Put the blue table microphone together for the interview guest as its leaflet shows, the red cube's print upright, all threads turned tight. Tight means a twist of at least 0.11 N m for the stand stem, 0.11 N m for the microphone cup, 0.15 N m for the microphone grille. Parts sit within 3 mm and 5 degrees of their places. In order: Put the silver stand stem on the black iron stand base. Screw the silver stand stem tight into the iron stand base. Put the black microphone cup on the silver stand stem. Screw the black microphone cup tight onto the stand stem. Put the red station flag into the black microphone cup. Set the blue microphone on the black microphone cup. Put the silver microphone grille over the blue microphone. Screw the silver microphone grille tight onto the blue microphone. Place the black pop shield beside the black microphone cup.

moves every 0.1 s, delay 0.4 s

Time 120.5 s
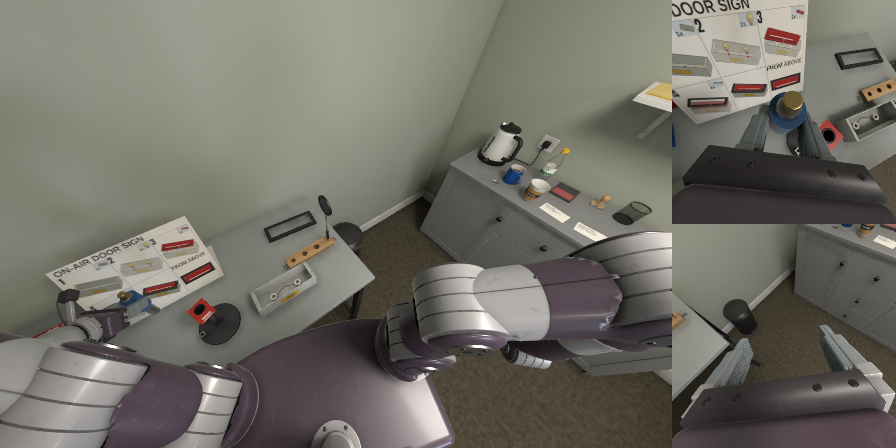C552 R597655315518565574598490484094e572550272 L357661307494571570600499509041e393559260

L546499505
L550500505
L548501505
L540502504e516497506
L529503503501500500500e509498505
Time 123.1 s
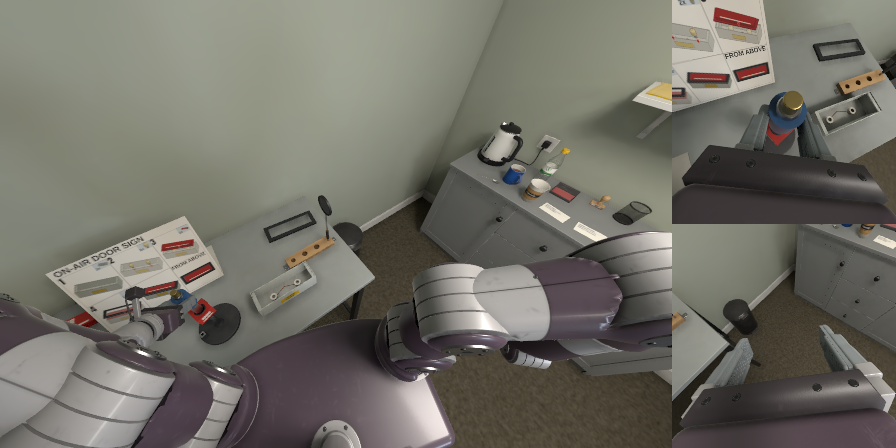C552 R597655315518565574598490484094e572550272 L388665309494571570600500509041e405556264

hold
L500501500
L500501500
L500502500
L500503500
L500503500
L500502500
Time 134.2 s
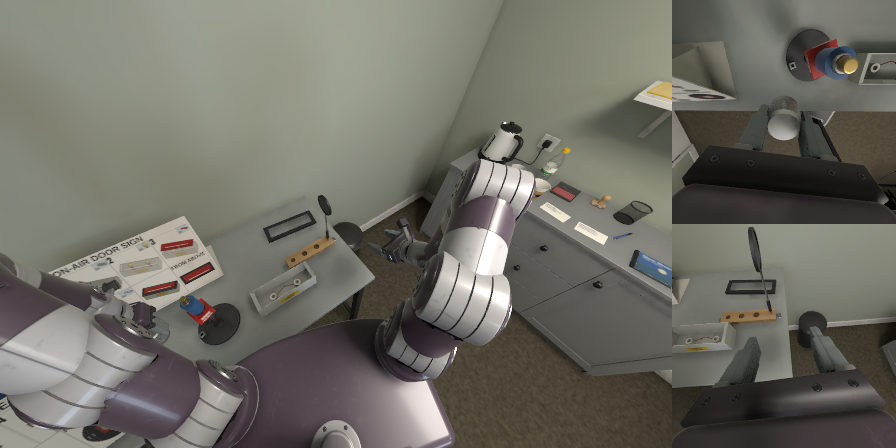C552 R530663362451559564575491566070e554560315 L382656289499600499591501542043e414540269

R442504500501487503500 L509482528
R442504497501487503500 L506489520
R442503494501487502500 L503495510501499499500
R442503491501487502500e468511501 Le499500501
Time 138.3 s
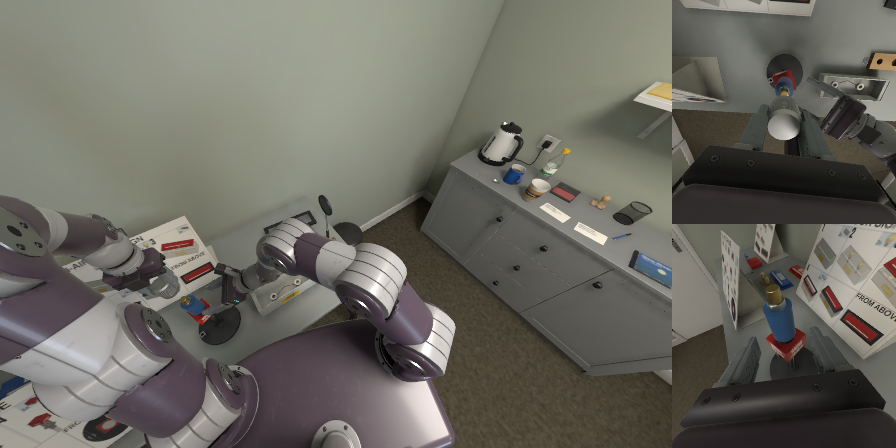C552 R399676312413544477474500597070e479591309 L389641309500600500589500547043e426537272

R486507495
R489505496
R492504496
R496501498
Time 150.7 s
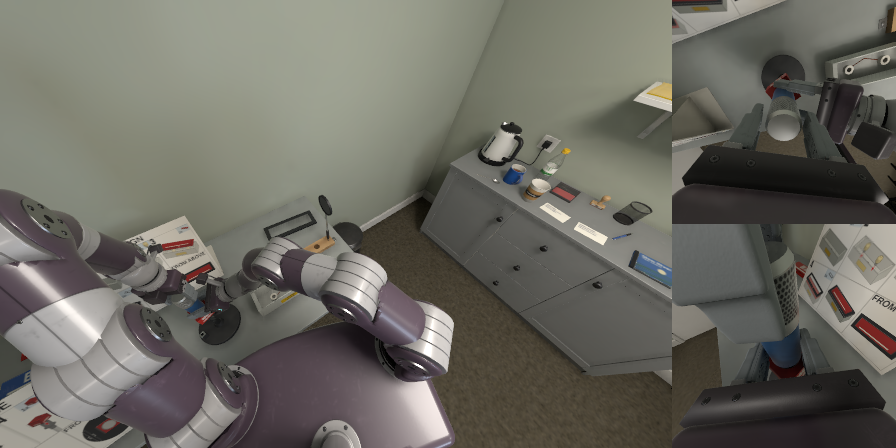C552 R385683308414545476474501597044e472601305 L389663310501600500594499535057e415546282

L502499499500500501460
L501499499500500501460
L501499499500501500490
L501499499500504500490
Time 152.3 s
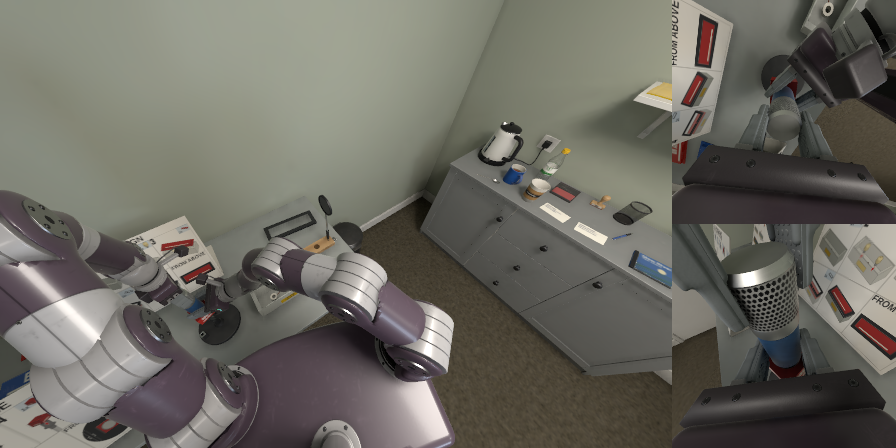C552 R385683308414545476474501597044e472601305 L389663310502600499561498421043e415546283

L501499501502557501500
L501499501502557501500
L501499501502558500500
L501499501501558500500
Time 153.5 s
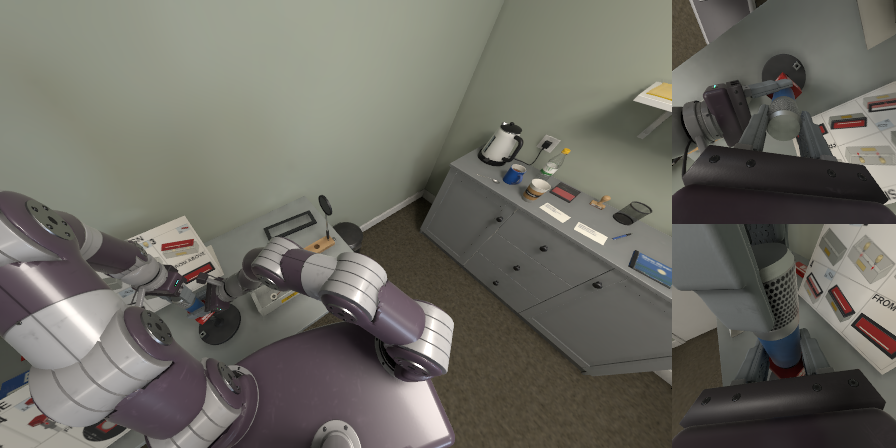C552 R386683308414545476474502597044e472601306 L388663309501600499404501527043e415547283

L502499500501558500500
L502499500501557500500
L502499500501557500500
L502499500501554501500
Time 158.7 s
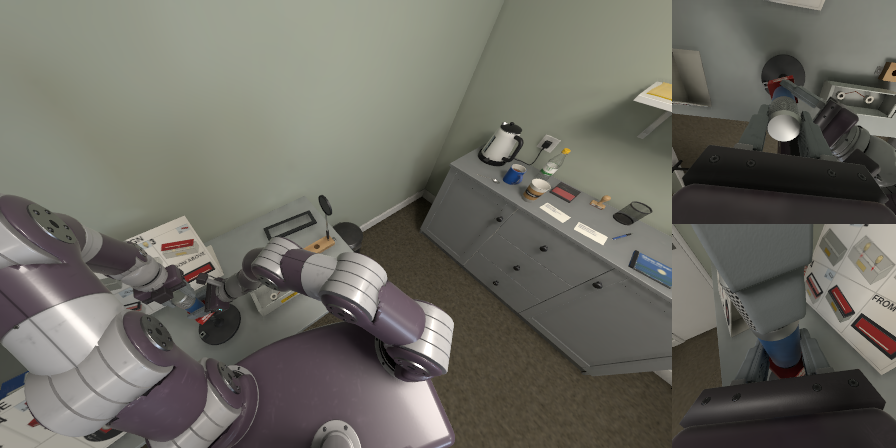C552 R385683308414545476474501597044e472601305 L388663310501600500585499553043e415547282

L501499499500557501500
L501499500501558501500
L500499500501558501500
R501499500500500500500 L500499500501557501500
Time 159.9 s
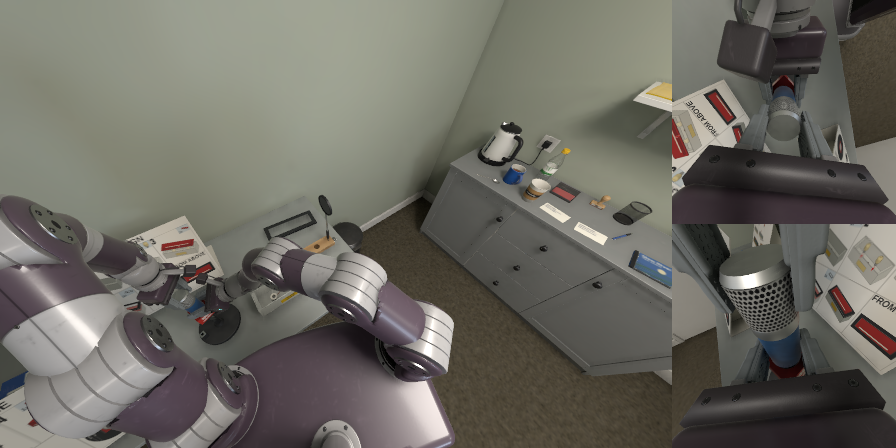C552 R385683309414545476474501597044e472601306 L389663310502600499483499401043e416548282

L501499501502557500500
L501499501502558500500
L501499501501558500500
L502499501501557500500
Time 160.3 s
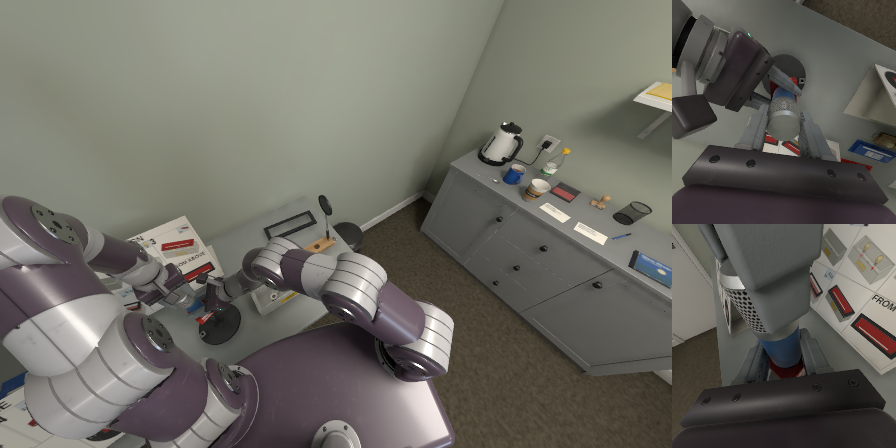C552 R385683309414545476474501597044e472601306 L389663310501600499416500447043e416548282

L502499501501557500500
L502499501501558500500
R501499499 L502499500501558500500
L502499500501557500500
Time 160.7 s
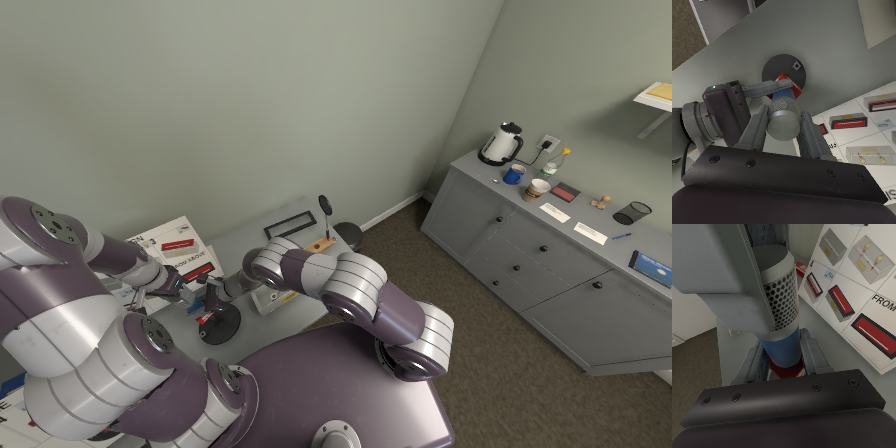C552 R386683309414545476474501597044e472601306 L388664310501600499404501527043e416548282

L502499500501557500500
L501499500501557500500
L501499500501558500500
L502499500501558500500
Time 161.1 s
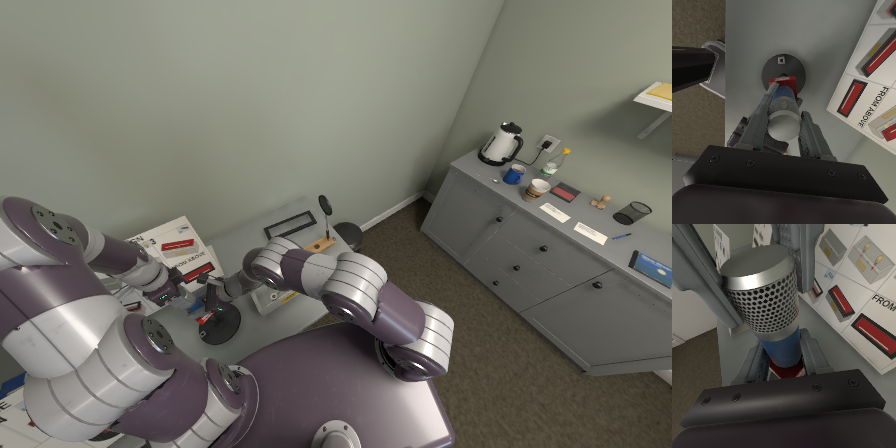C552 R386683308414545476474501597044e472601306 L388664310501600500455501589043e416548282

L502499500501545500500
L502499500501523500500
hold
hold
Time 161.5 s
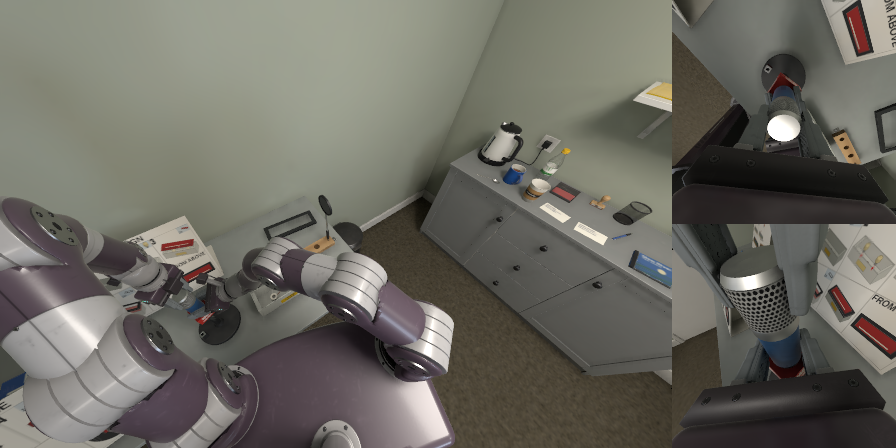C552 R386683308414545476474501597044e472601305 L388664310501600500536500593043e416548281

hold
L501499500500500500514
hold
hold
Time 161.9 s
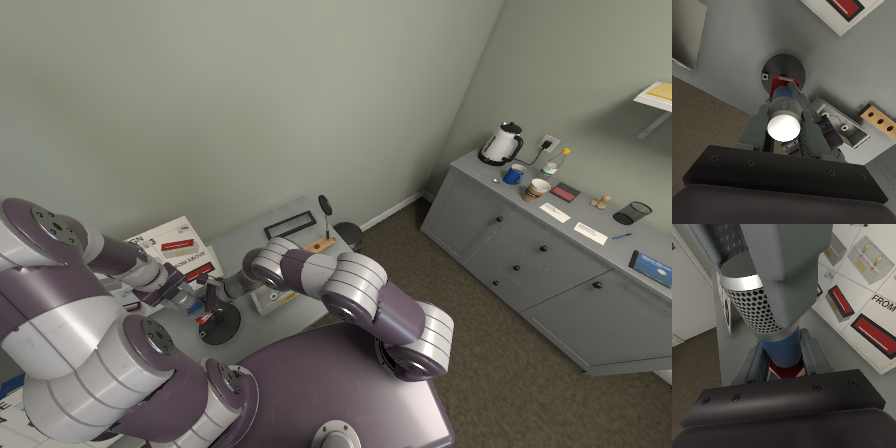C552 R386683308414545476474501597044e472601305 L388664310501600500554499584043e416548281

hold
L502499499501488500500
L502499499501469500500
L501499499500454500500
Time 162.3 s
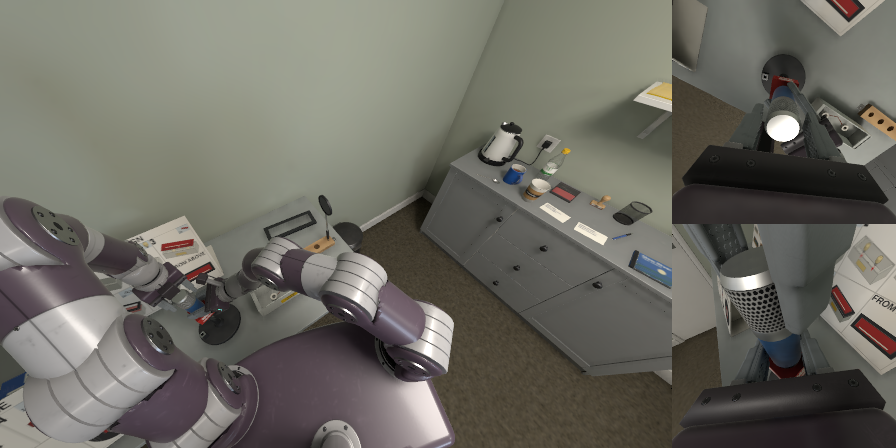C552 R385683308414545476474501597044e472601305 L388664310501600500554500584057e416548281

L501499499500449500500
L501499499500448500500
L502499499500448500500
L502499499500448499500
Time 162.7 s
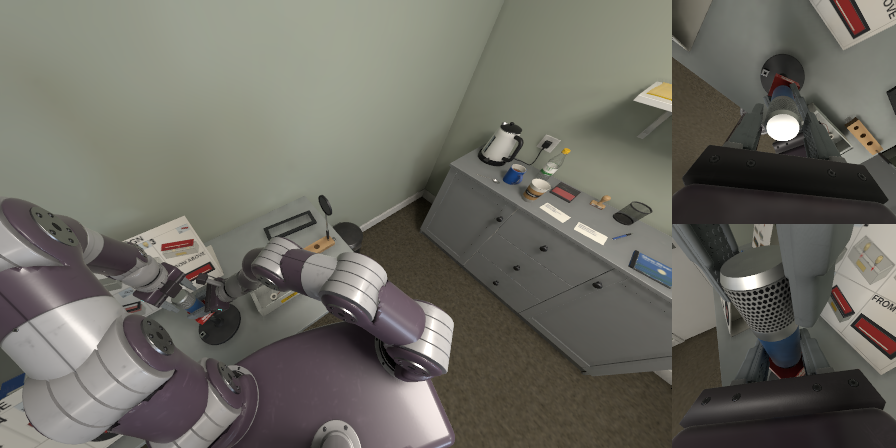C552 R385683308414545476474501597044e472601305 L388664310501600501519499598057e416548281

L502499500500448499500
L501499499499448499500
L501499499499449500500
L501499499500449500500
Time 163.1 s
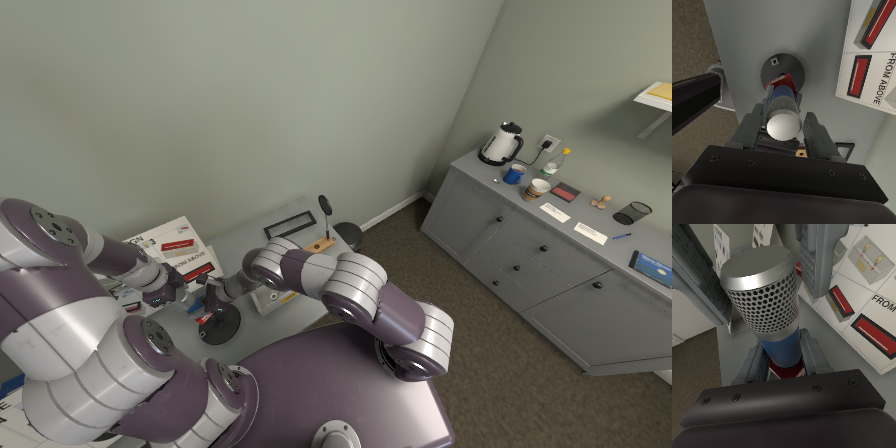C552 R385683308414545476474501597044e472601305 L389664310501600501447500584057e416548281

L502499500500448500500
L501499499500459500500
L501499499500479500500
hold
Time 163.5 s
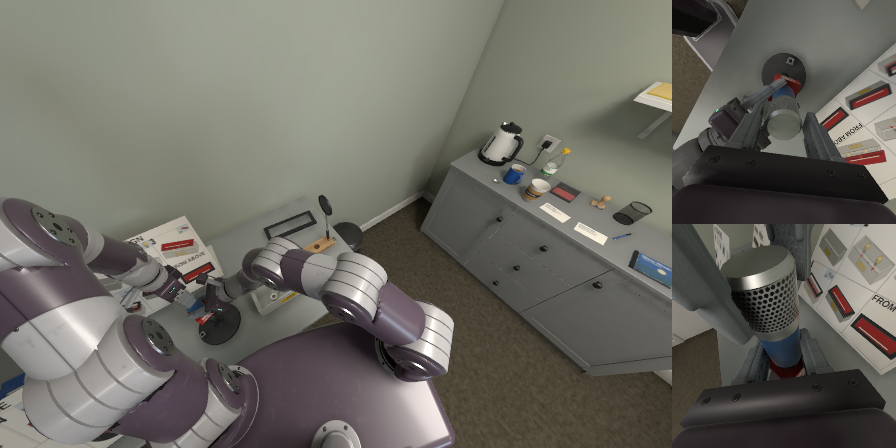C552 R385683308414545476474501597044e472601305 L388664310501600500403501526057e416548281

hold
L502499499500501500492
hold
L501499500500500500492
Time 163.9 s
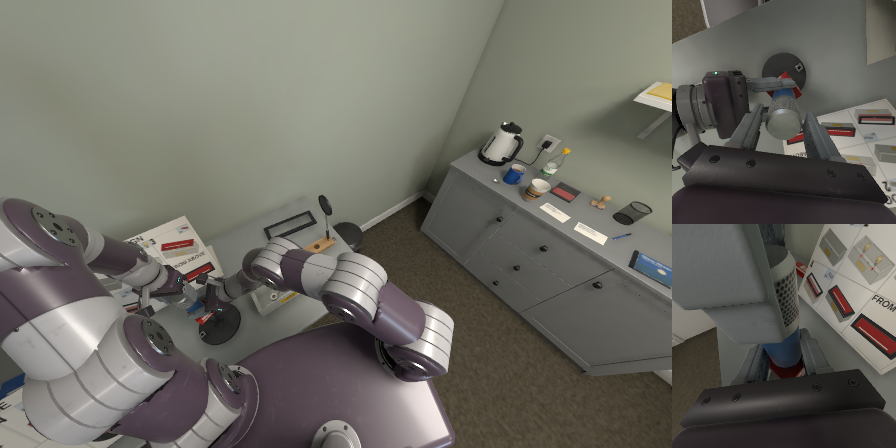C552 R385683308414545476474501597044e472601305 L388664310501600500401501488057e416548281

hold
L501499500500500500492
hold
L501499499501511500492
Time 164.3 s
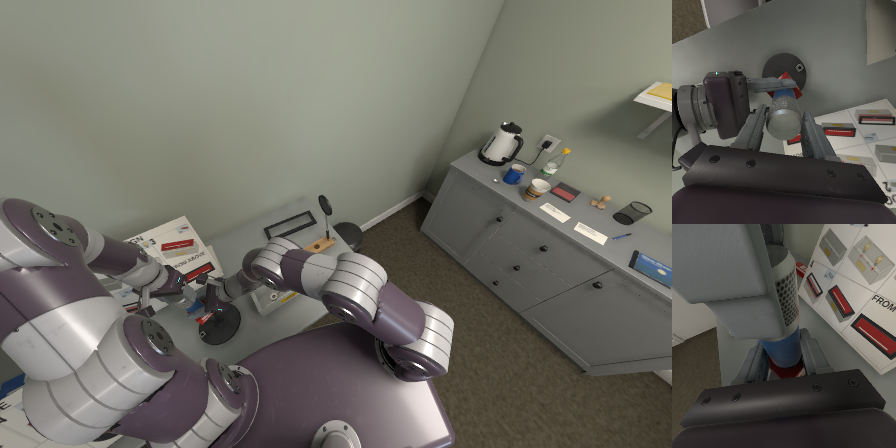C552 R385683308414545476474501597044e472601305 L389664310501600500401501488043e416548281

L501499499501531500500
L501499500500546501500
L501499500500552501500
L501499500500552501500
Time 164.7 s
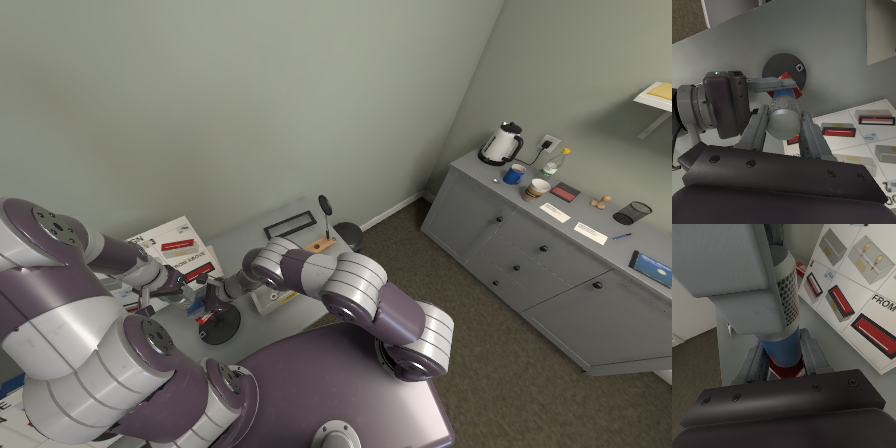C552 R385683308414545476474501597044e472601305 L388664310501600500400501494043e416548281

L501499499501552501500
L501499500501552501500
L501499500501552501500
L501499500501552501500
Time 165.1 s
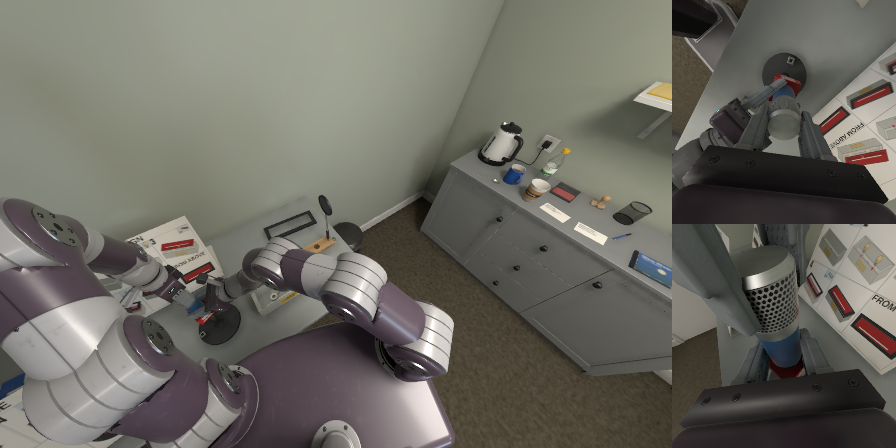C552 R385683308414545476474501597044e472601305 L389664310502600500420501560043e416548281

L501499500501552501500
L501499500501553501500
R499499498500498500460 L501499500501554501500
R498499498501498500490 L500500500501542500500
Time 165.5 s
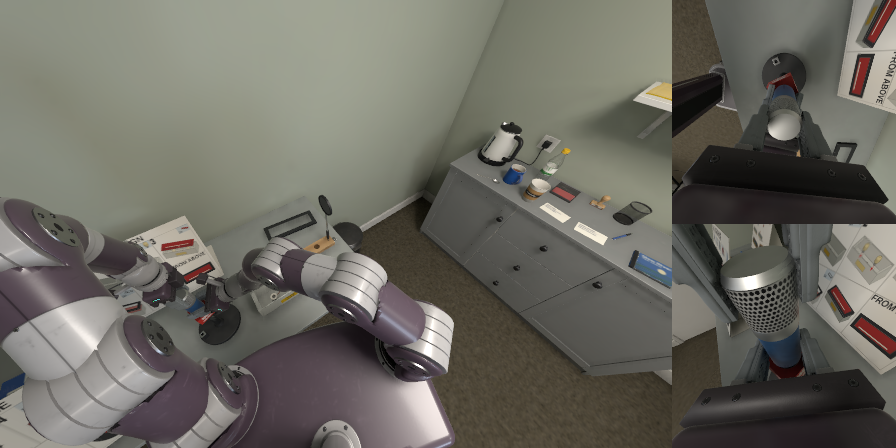C552 R386683309414545477475501597043e472601305 L388664310501600500482501598043e416548281

R499499498501498500490 L500500501501523500500
R499499498501498500490
hold
hold
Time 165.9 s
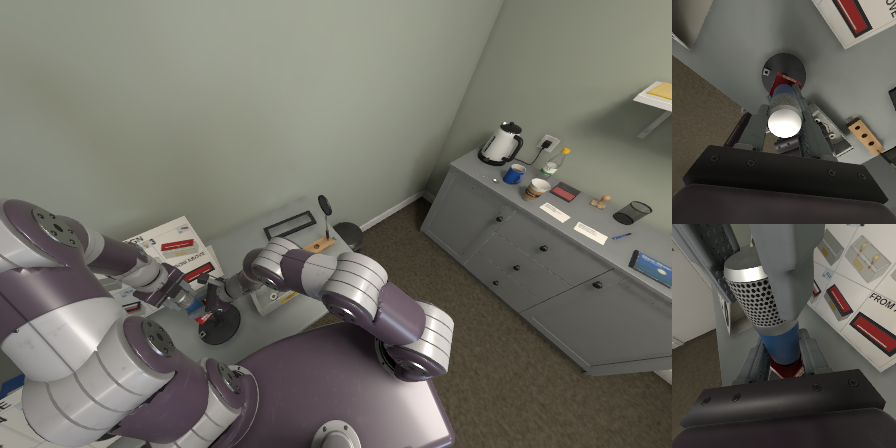C552 R386683309413545478476502597041e472601306 L388664309501600500548500588044e416548281

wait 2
R499499498501498500521 L500499502500501500514
hold
R499499499501498500500 L501500500
hold
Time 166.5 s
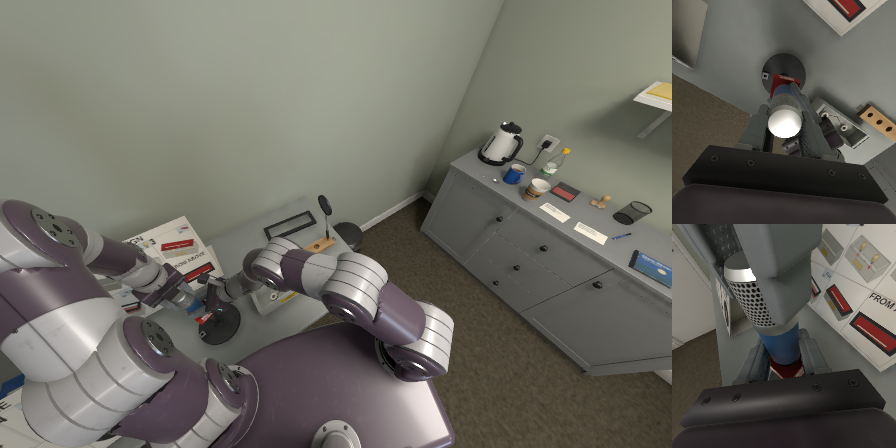C552 R386683309413545478476502597041e472601305 L388664309501600500553499585043e416548281

hold
hold
hold
R501499499
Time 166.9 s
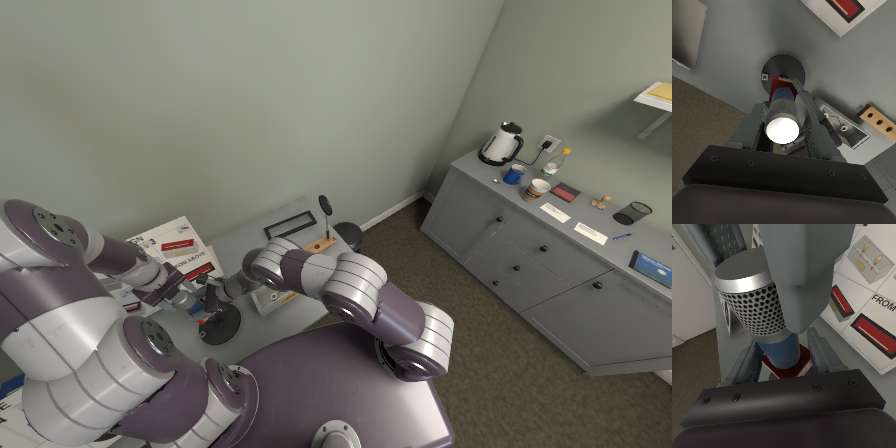C552 R386683308414545476474501597062e473601305 L389664310502600500554499584057e416548281

hold
R506496500 L502493499
R516492503 L502483499
R526487506 L502471499
R534482508 L502461499500499500500
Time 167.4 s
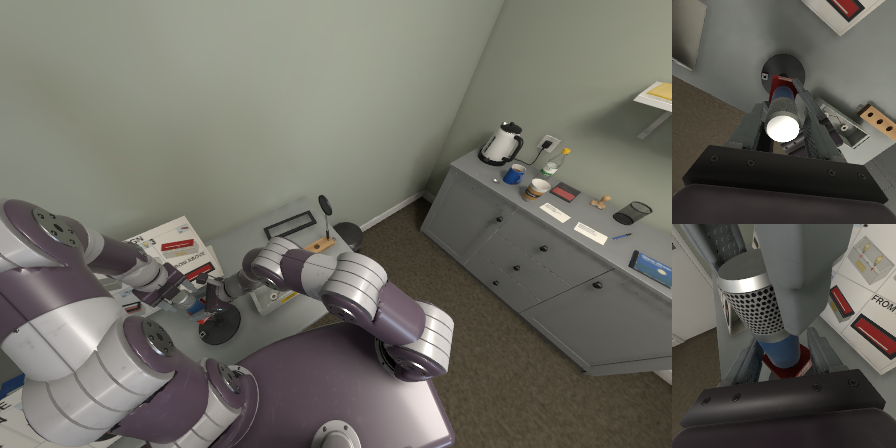C552 R385683308414545476474501597062e472601305 L388664310501600500554499584057e416548281

R541480511501501500500 L509462505501491497489
R546481515501504498500 L521471515502477492500
R549483518501506497500 L530485523503467488500
R551484519501508496500 L533498527502463486500
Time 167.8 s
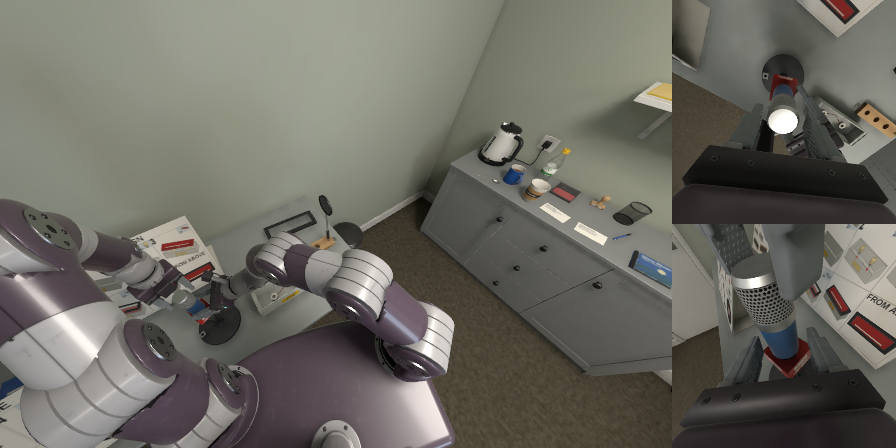C552 R393679310414545477474501597062e477593307 L389656310501600500554499584057e421543276

R551485519501509496500 L533509527501462485500
R551485519501509495500 L533515527500462484500
R552485519501509495500 L533519526499462483500
R552486519501509495500 L534520526497462483500
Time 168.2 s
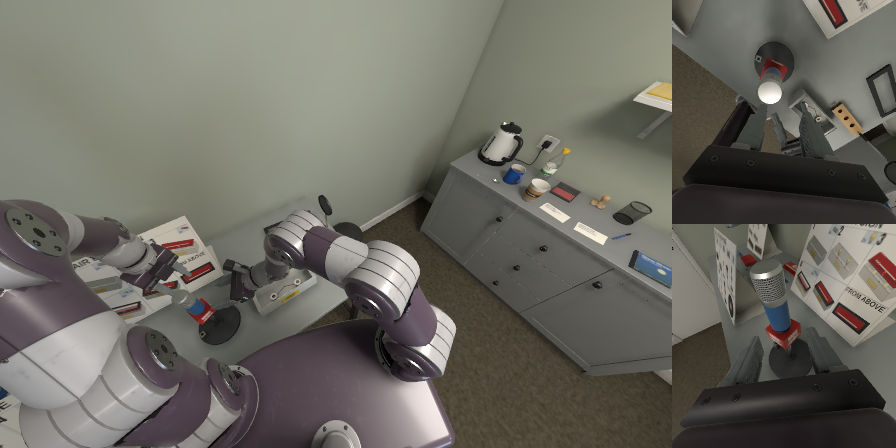C552 R412672317413547483481500598062e488580311 L397646317512599506522492597046e424541276

R552486519500509495500 L534521527495462482500
R552485519500509495500 L533521527494462481500
R553485519500509495500 L533522527493462481500
R553486519500509495500 L533521528491462481500
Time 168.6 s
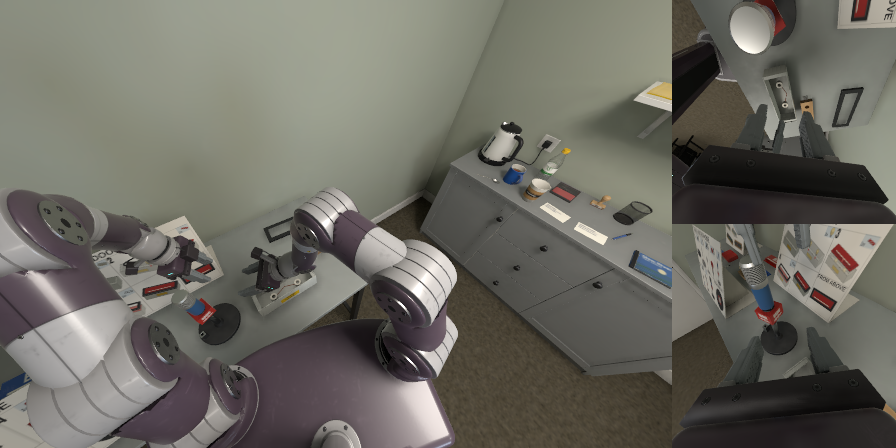C552 R433665325415553496494499600062e501569311 L410652328528595514467496594046e422546283

R552486520500509495500 L534522527489462479500
R552485520499509495500 L533523527488462478500
R553485519499509495500 L533524528487463478500
R553485519499509495500 L533524528486463478500
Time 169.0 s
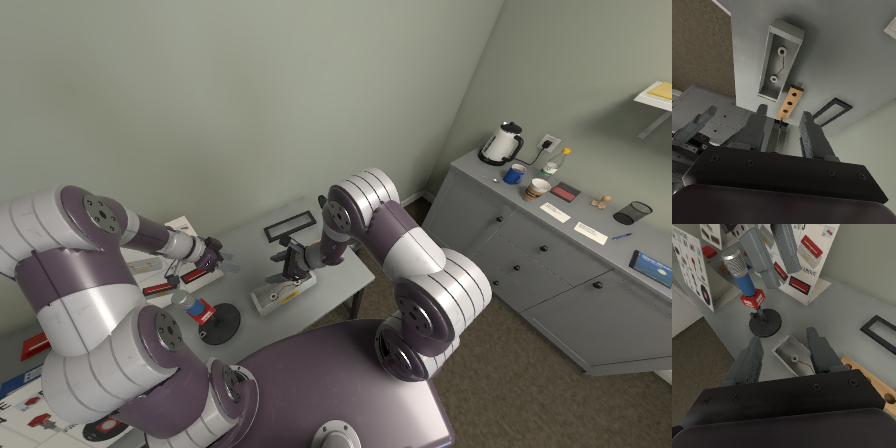C552 R454659333419558507508499600062e516559310 L423661339542588523425519563046e420554293

R553486519499510495500 L533524528484464477500
R553486519498510495500 L533525528483464476500
R550486518498509495500e514491494 L533525528482464475500e510533528
R546487516498508496500 L533525528482464475500
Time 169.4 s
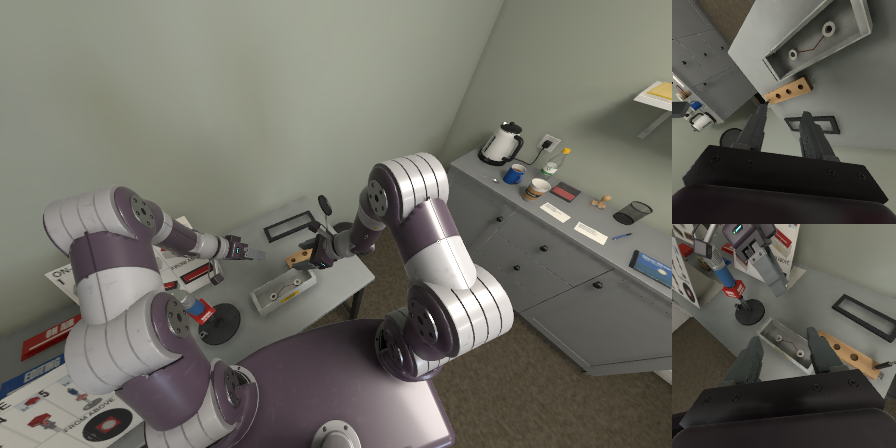C552 R476653341424563516520499598062e529551308 L437671351552579532415551511046e421565305

R538489513499507496500 L532525529481464475500
R528493509499505497500 L532526529480465474500
R517495506499503498500 L532525529479465473500
L533525528478465472500
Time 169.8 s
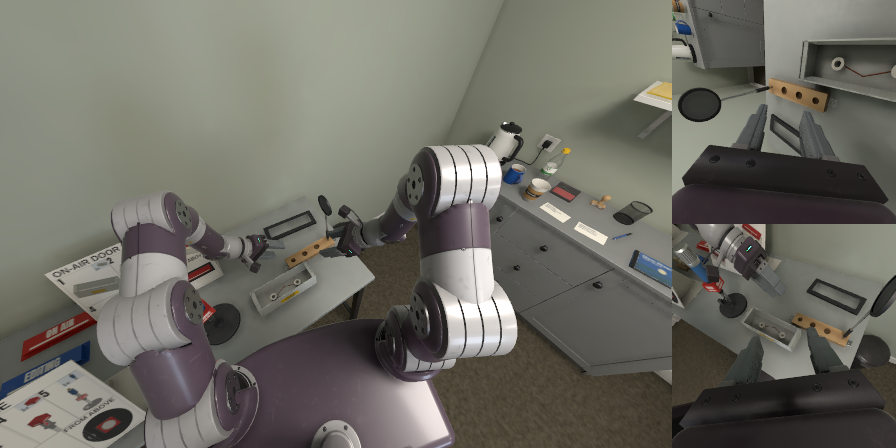C552 R497648349431568524533500594062e538546304 L450683363558570541445572457046e425579316

R502499500 L532524528478466472500
L532523529478466472500
L531522528479468473500
L528521525481470475500
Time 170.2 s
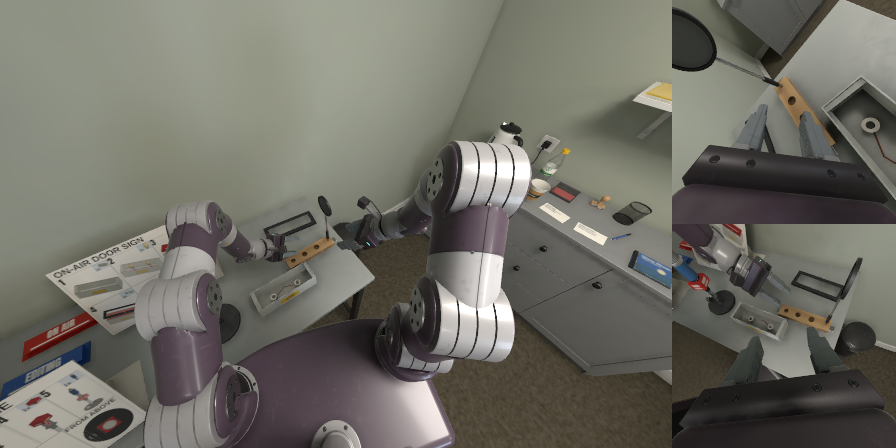C552 R507646352434570528539500592062e541544303 L463694376560562551502563422046e434594323

L523517520484475479500
L517513514488482484500
L510508507493489490500
L503503502
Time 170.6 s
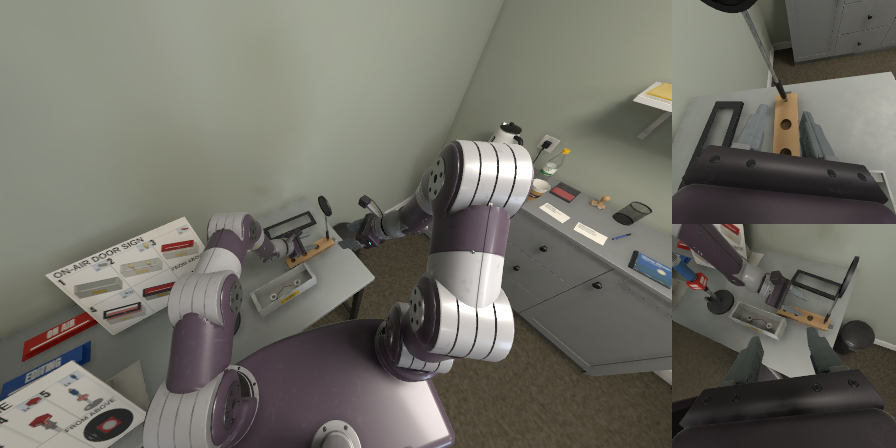C552 R507646352435570528539500592062e541544302 L476703388557556560557525422046e445608327

hold
L499500499500499500500
hold
hold
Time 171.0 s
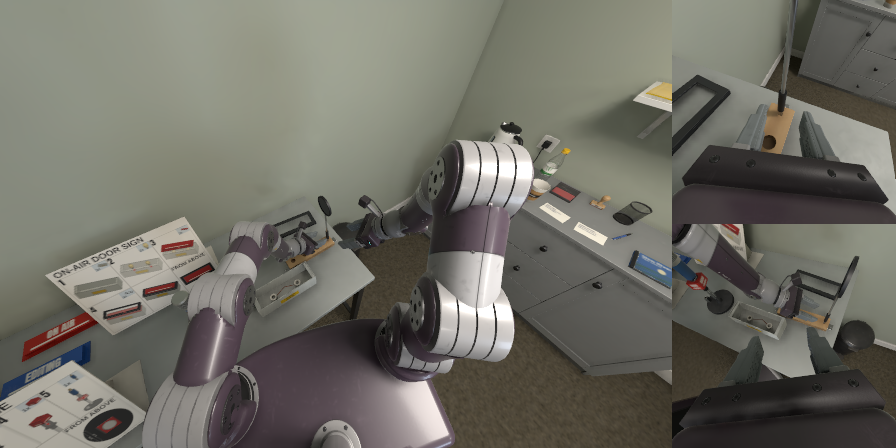C552 R507646352435570528539500592062e541544302 L482708394554555564576501435046e450613327

hold
hold
hold
hold
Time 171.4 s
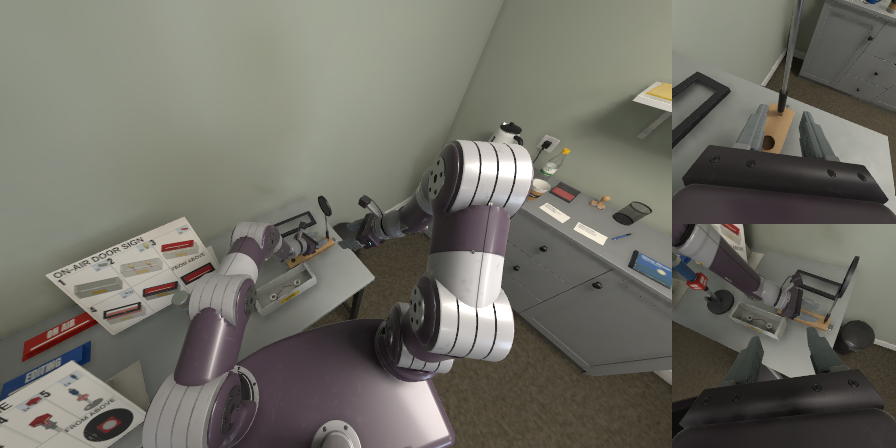C552 R507646352435570528539500592062e541544303 L482708394554555564577500436046e450613327

R498499498 L498499498
hold
R498499498 L498499499
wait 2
Re499504494 L504503505499500498500
L508507512497500497500
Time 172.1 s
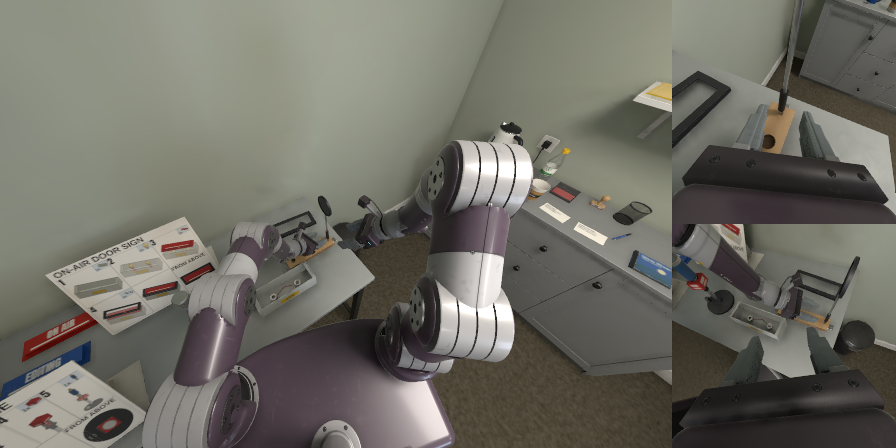C552 R506646352435570528539500592062e541544302 L482708394554555564577500436046e449613327

L511510516497500497500
L512510516
L511511512500500499500
L510508510
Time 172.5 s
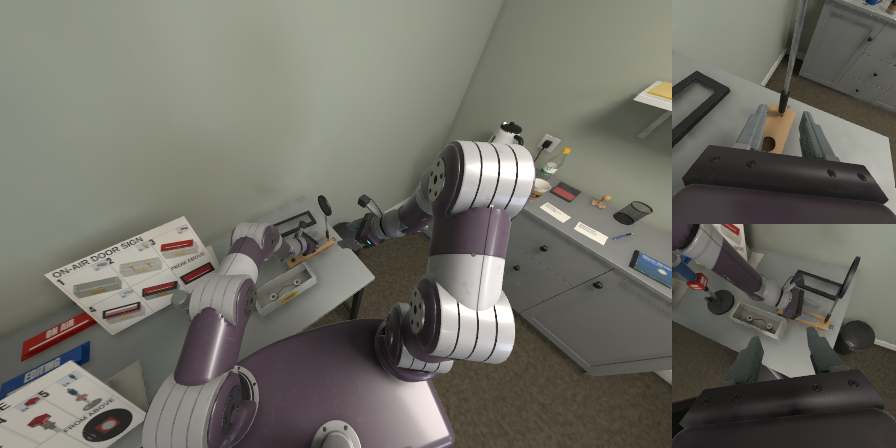C552 R506644352435570528539500592062e540543301 L484708396555555563576497436046e450615327

L508506508
L506505506
L502503503500499500500
hold
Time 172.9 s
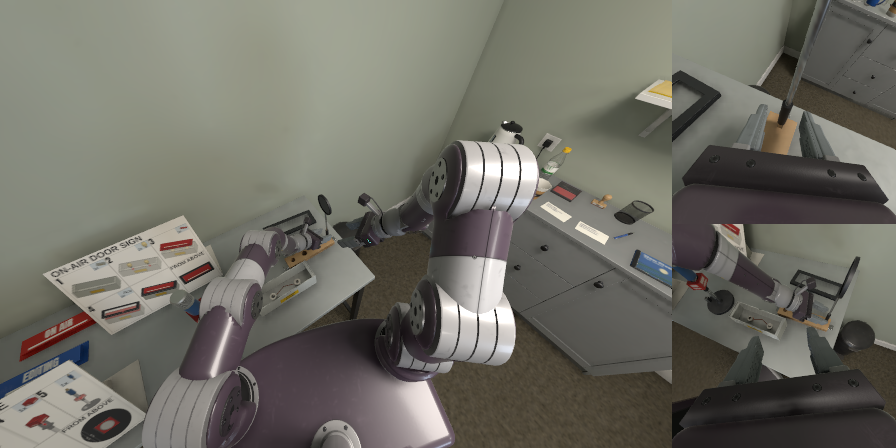C552 R506644352435570528539500592062e540543300 L488713402556555562576495435046e452624327

L500498499
hold
hold
hold
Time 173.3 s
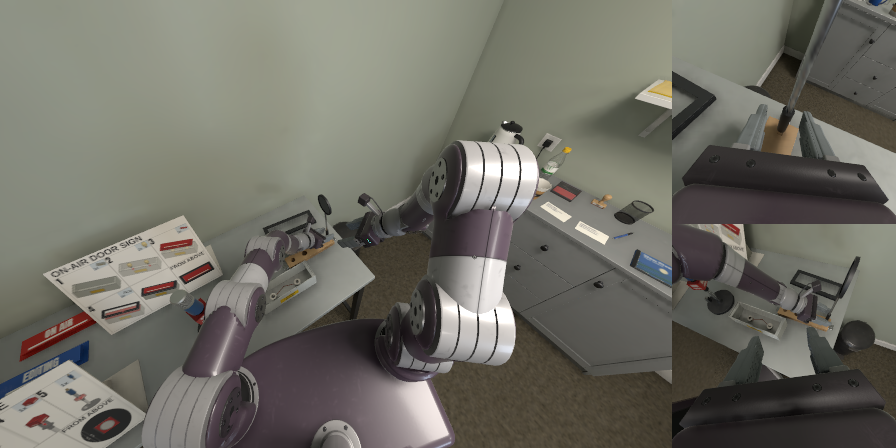C552 R506644352435570528539500592062e540543301 L490715404556555562577495436046e453627326

L499499499500500500460
L499499499500500500460
L500499499500500500460
L499499499501500500487
hold
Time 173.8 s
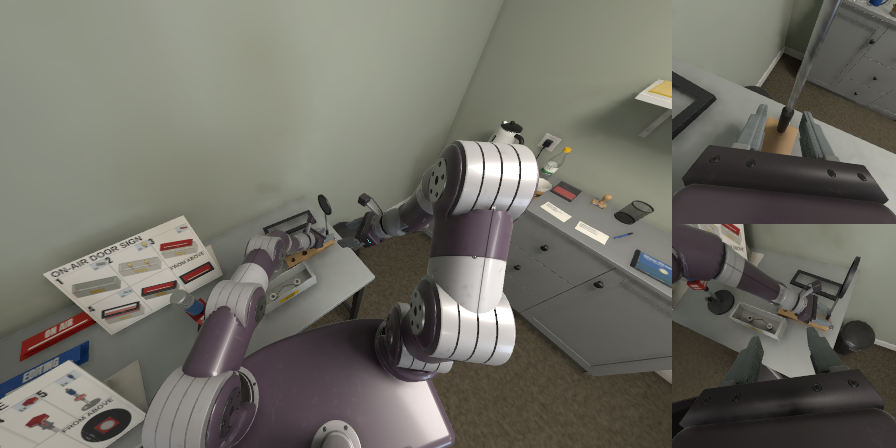C552 R506644352435570528539500592062e540543301 L490715404556555562577495436042e454627326

hold
hold
hold
L499490499500500500500
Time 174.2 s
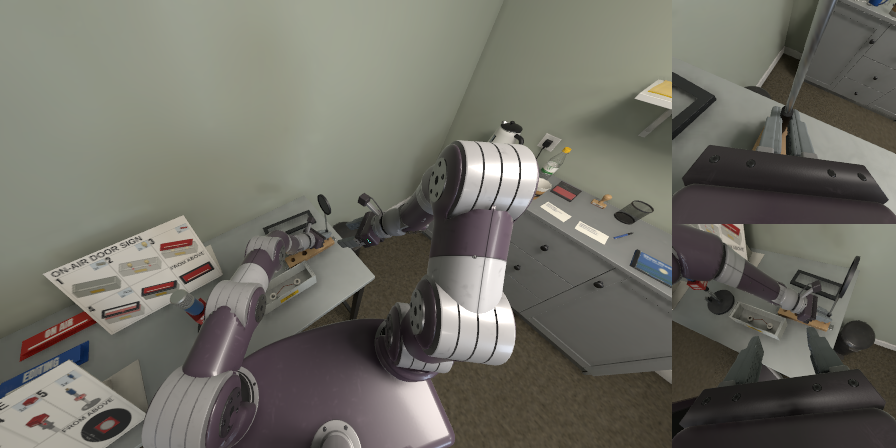C552 R506644352435570528539500592062e540543301 L490715404556554563576495436013e453627326

L500482499
L500476499
L500476498
L500471499
L501467496
L507466484499503500500
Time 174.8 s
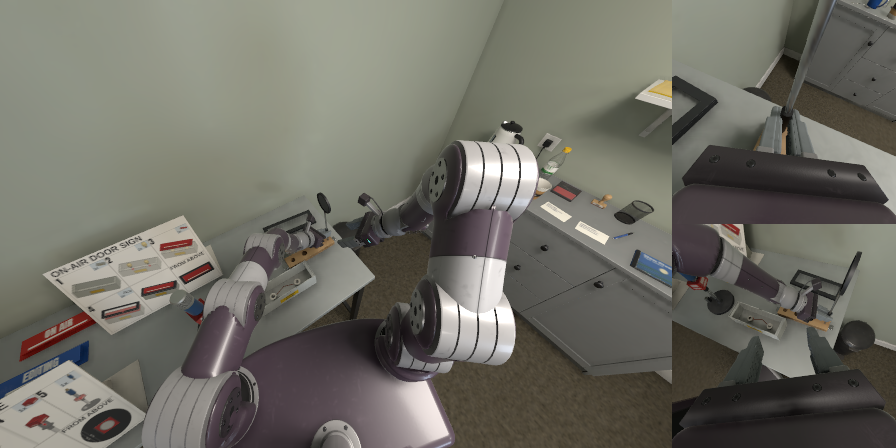C552 R506644352435570528539500592062e540543300 L490710404556554563577495436013e454621327

L515468470499505499500
L522475459499507499500
L524483453500508499500
L526489451500509499500
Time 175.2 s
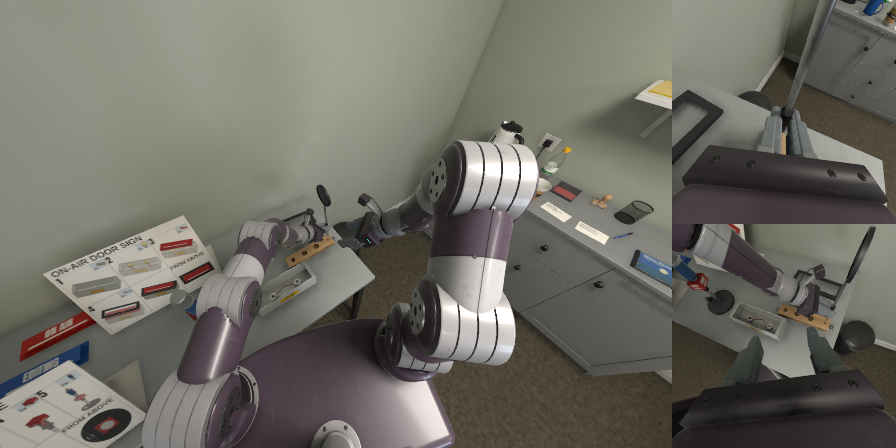C552 R506644352435570527539500592062e540543301 L490698404556554563577495436013e454607327

L526492450499508499500
L526492450499508500500
L525492450500508500500
L523493454500507500500
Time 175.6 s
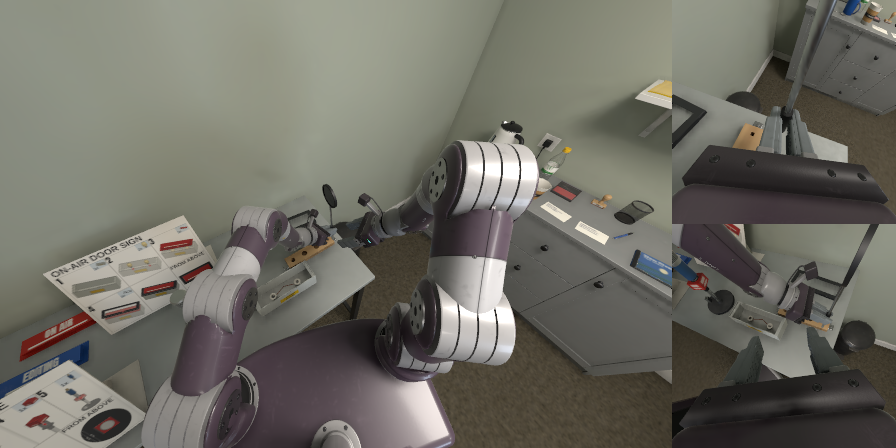C552 R506644352435570527539500592062e540543301 L499689387561554558571495429013e459594324

L520494459501507500500
L515495468503506501500
L512495478
L507496488
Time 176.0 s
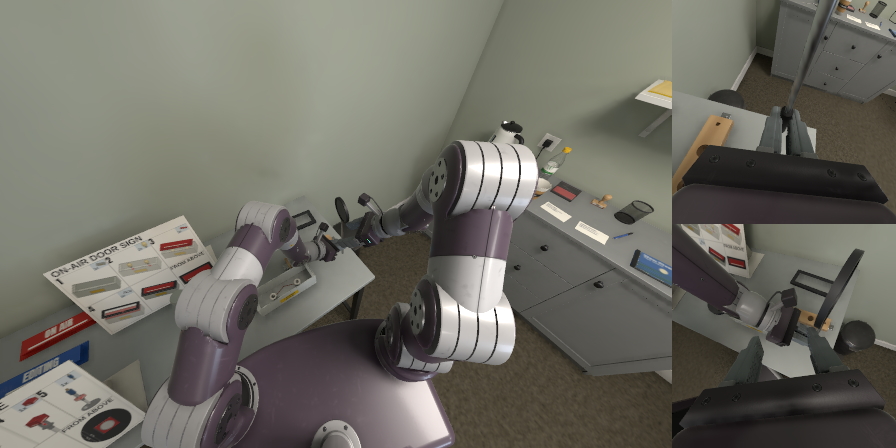C552 R506644352435570527539500592062e540543300 L509686368567555550563492423015e466587319

hold
L501498498504502503500
L500498498
L500497498504502502500
